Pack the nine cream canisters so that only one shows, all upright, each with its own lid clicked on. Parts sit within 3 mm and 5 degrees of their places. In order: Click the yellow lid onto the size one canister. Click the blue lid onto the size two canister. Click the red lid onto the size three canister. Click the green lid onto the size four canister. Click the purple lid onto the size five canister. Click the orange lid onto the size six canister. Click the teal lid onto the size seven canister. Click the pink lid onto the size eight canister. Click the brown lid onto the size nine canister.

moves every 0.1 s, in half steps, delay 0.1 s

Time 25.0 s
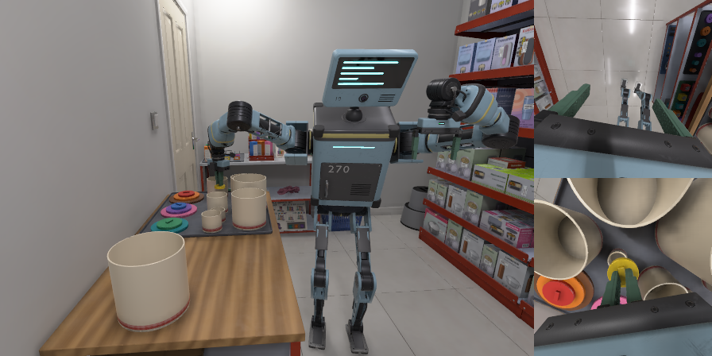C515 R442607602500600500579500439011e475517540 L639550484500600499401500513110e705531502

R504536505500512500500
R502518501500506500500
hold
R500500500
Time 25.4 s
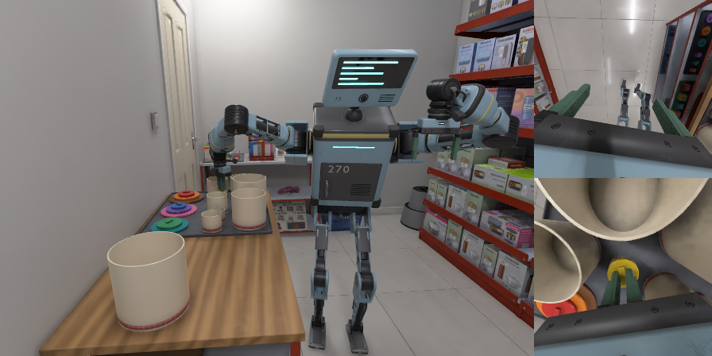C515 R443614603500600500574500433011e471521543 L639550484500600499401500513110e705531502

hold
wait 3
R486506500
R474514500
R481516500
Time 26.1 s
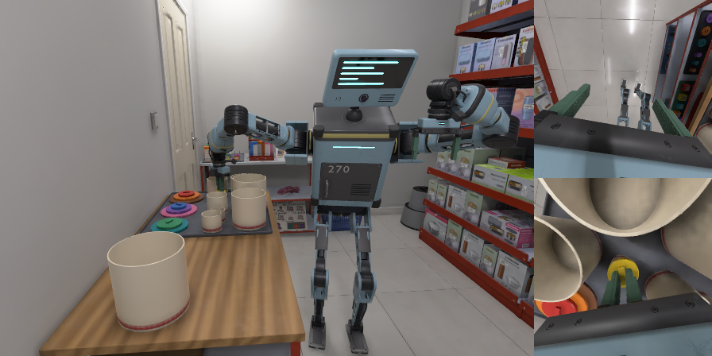C515 R441615603500600500574500433011e471521543 L639550484500600499401500513110e705531502

R493514500
R500510500
R502506501
R500506500
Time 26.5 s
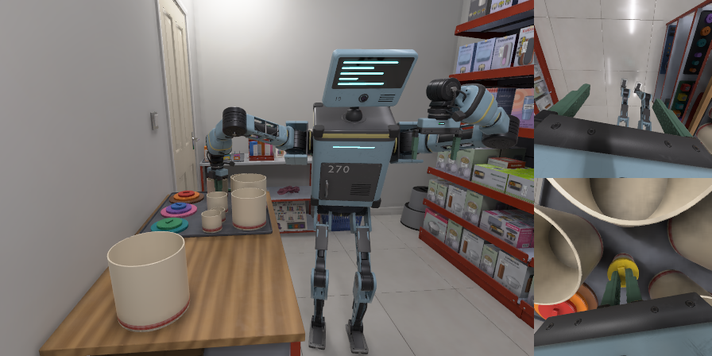C515 R439617603500600500574500433011e469523544 L639550484500600499401500513110e705531502

R500506500
R500506500
R500506500
hold
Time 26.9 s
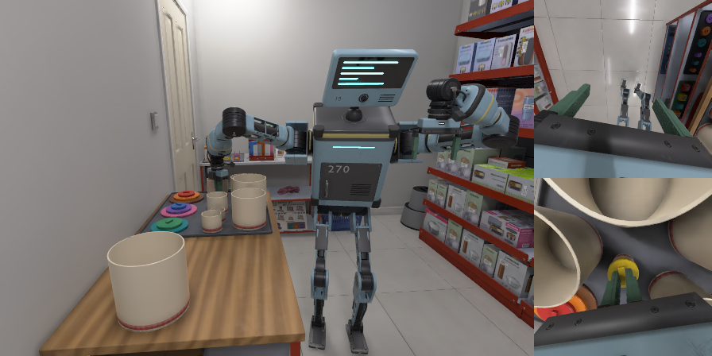C515 R439618603500600500574500433011e469523545 L639550484500600499401500513110e705531502

hold
hold
R500496500
R502486501
R507482507
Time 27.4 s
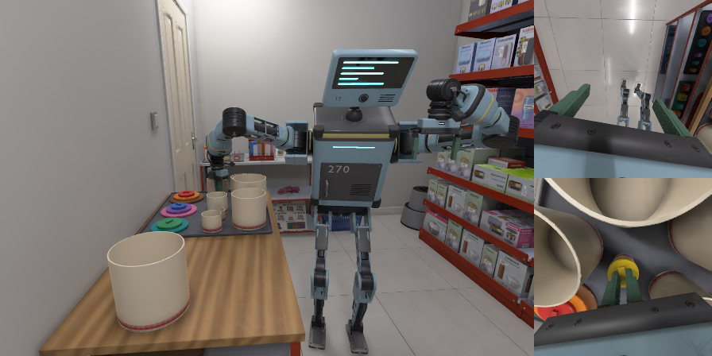C515 R439617604500600500574500433011e469523544 L639550484500600499401500513110e705531502

R513484513
R510490511
hold
hold
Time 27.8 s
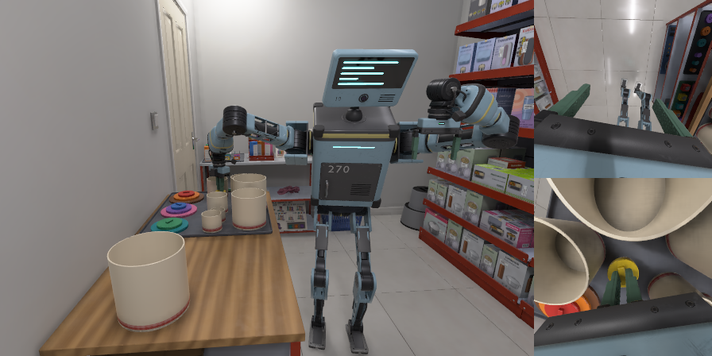C515 R441615606500600500574500433011e469522545 L639550484500600499401500513110e705531502

hold
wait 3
R494506491
R488512485
R490512489
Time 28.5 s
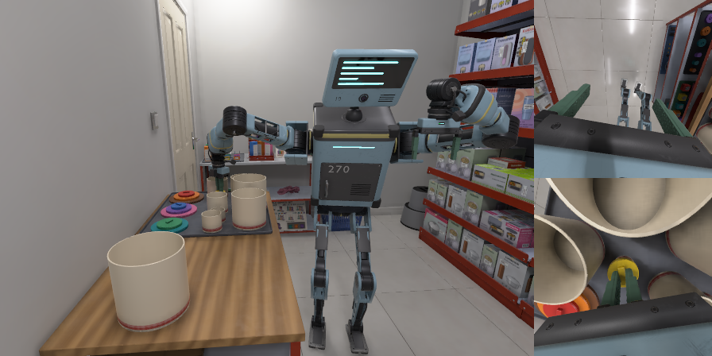C515 R440615604500600500574500433011e469522544 L639550484500600499401500513110e705531502

R498512496
R500510500
R499508502
R500508500
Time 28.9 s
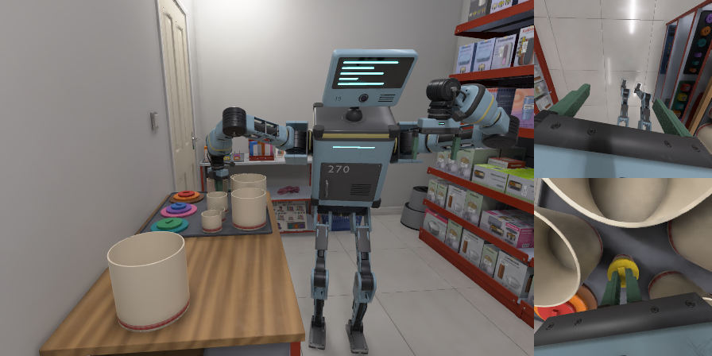C515 R439618603500600500574500433011e469523544 L639550484500600499401500513110e705531502

R500508500
hold
hold
hold
R500506500
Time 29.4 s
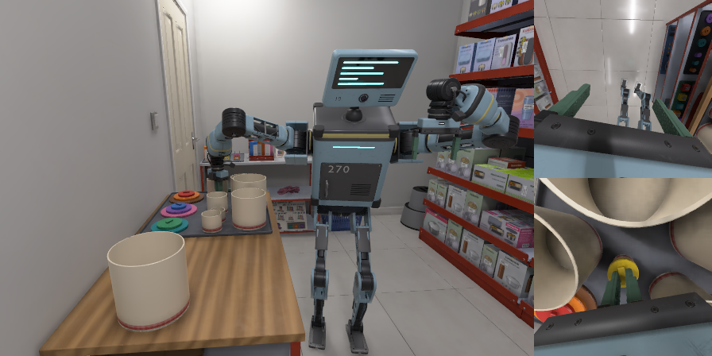C515 R439619604500600500574500433011e469524545 L639550484500600499401500513110e705531502

R500512500
R500512500
R500512500
hold
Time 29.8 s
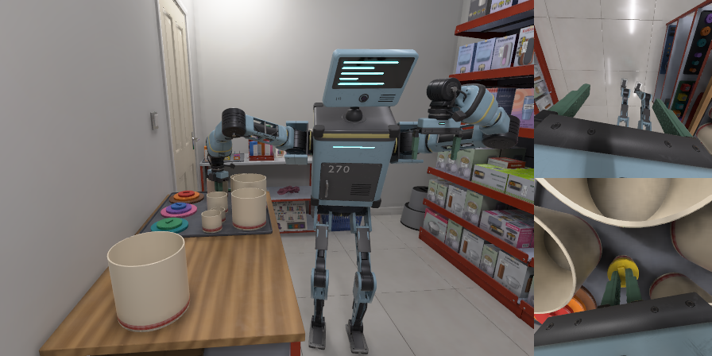C515 R439620603500600500574500433011e468524545 L640550484500600499401500513110e705531502

hold
R500498500
R500482500500504500500
R500460500500516500500
R501442498500528500500
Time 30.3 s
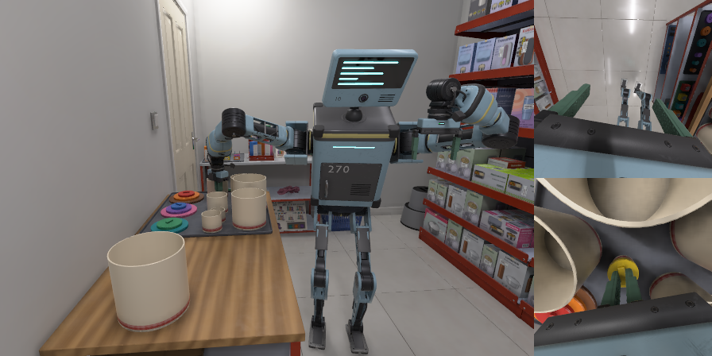C515 R439619604500600500574500432011e469524545 L639550484500600499401500513110e705531502

R501432494499534502500
R503428488499534502500
R504432474500534500500
R505438461500534500500
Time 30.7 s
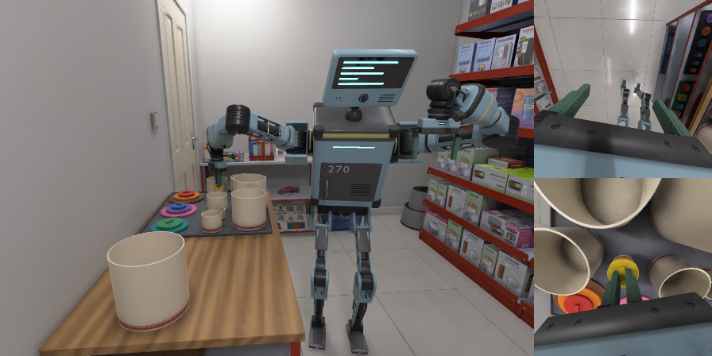C515 R439605602499600500556500417011e474519540 L639550484500600499401500513110e705531502

R507450448500536500500
R507460439500536500500
R509472433500534500500
R511482429498534499500
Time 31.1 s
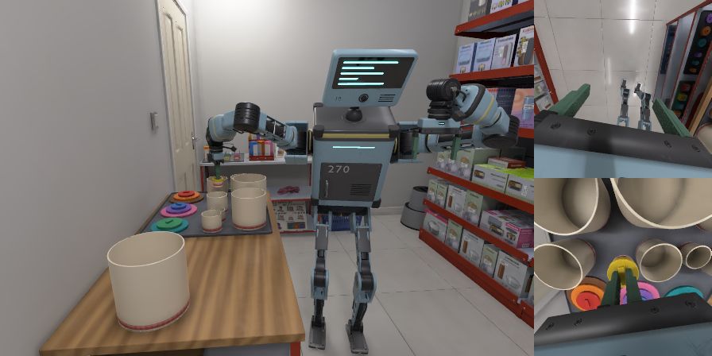C515 R441593592499600500532501405011e484518530 L639550484500600499401500513110e704531502

R510488426498534499500
R509490425500536500500
R510490424499536502500
R511492425499534502500
